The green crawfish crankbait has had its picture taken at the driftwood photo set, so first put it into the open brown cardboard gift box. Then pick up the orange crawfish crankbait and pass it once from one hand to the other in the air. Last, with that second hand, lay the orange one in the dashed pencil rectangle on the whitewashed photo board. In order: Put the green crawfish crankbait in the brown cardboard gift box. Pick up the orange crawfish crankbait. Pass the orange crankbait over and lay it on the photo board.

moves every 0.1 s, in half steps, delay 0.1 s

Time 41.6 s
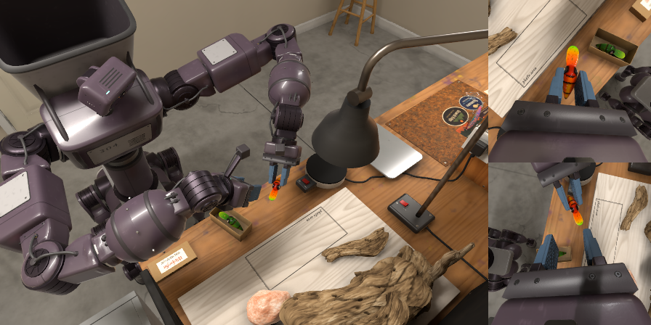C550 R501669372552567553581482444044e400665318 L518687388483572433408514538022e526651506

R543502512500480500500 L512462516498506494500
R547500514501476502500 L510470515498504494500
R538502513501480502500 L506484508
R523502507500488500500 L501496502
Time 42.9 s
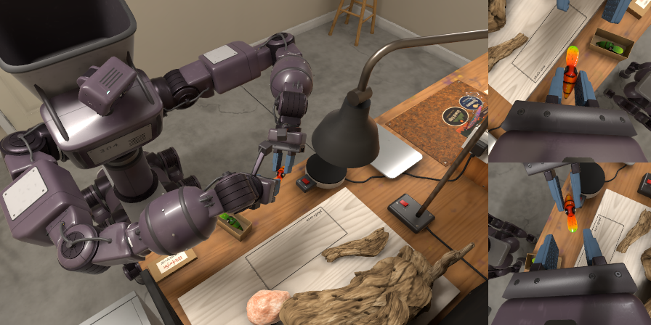C550 R511670376541567562590482460044e411665327 L520680391484572433410518540022e526657508

hold
hold
R504504505500500500492
R510510510
R516518518
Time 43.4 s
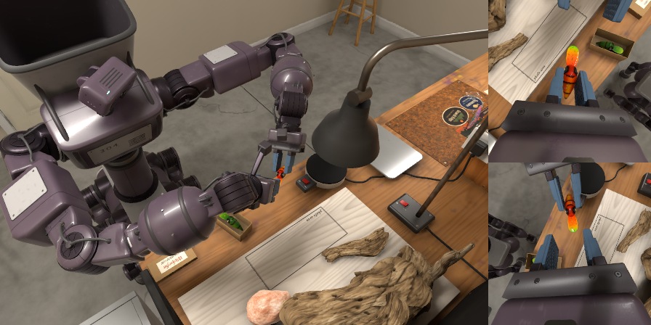C550 R511670376541567562590482460044e411665327 L520680391484572433410518540022e526657508

R523522523502498499500
R523522523
R520522522
R515518519
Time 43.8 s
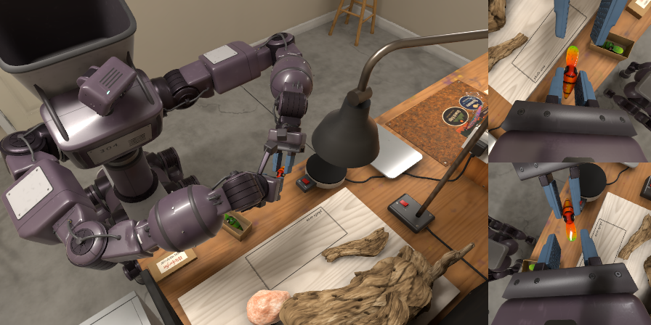C550 R515674380541567563590482460036e415667331 L520680391484572433410518540022e526657508

R511516517
R507512509
R505510506
R502504503
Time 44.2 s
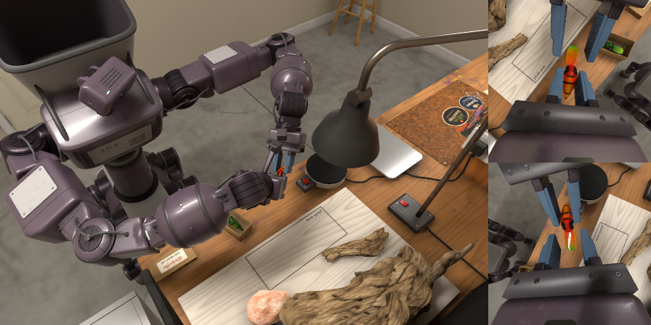C550 R517678383541567562590482460036e417669333 L520680391484572433410518540022e526658508

hold
hold
R500500500500500500478
hold
hold
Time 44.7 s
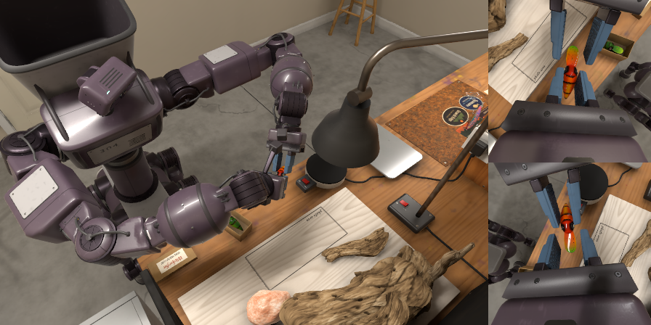C550 R518678384541567562590482460036e417669333 L520680391484572433410518540022e526658508

hold
hold
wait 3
L500500500500502500518
hold
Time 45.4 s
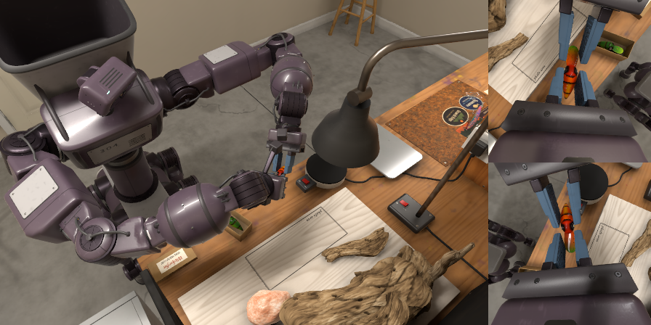C550 R518678384541567562590482460019e417669333 L520680391484572433410518540022e526658508

hold
hold
hold
hold
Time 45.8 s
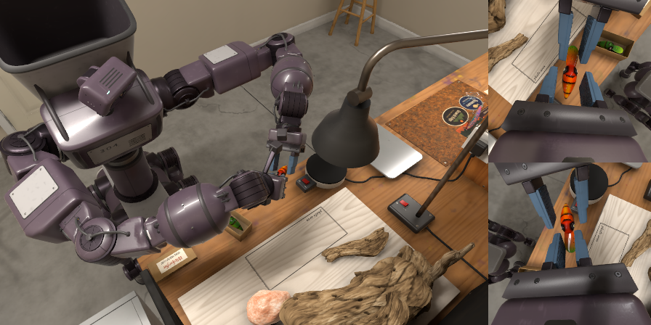C550 R518678384541567562590482460019e417669333 L520680391484572433411518541040e526658508

L501496504
L501488512
L504476525
L506464543
R501504494500502500500 L507458563501500502540
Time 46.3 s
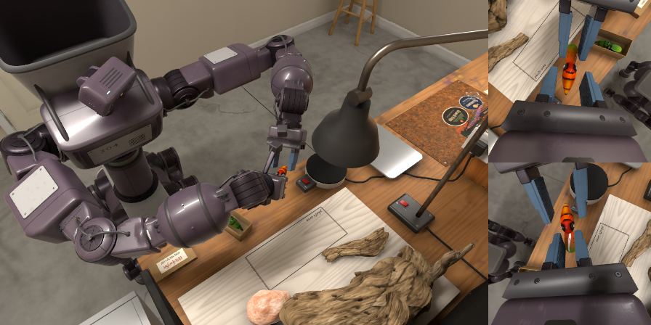C550 R518678384541567562590482460019e417669333 L521676395484572433411518541040e525664511

R505512483501508502500 L504460579501498502540
R509524463502514503500 L500466587500498500540e475568540
R515538442505522506500 L498472588500500500540
R520548425506528508500 L497476577500502500540
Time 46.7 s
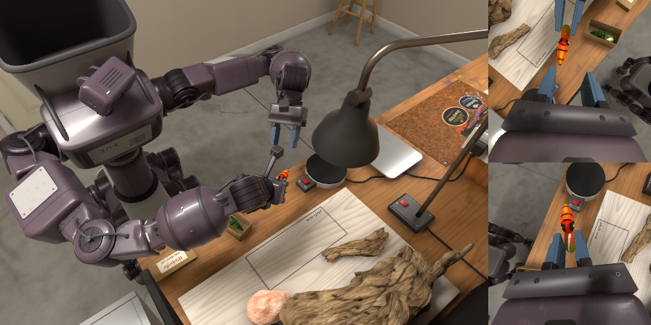C550 R519681379544567560587484454019e415671332 L521669411484572432410518540058e521679518

R524556417506532508500 L498484555501500502529
R523558416506532508500 L498490532
R521558420506534508500
R517556431506534508500
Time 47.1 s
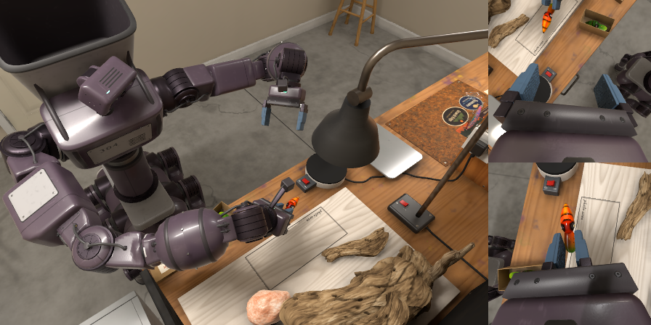C550 R524693362552567553576492436019e413675330 L521665421484572432410518540094e518684521

R514558443506532508500
R512554460506526508500
R509546475504520505500
R503538488502512503500
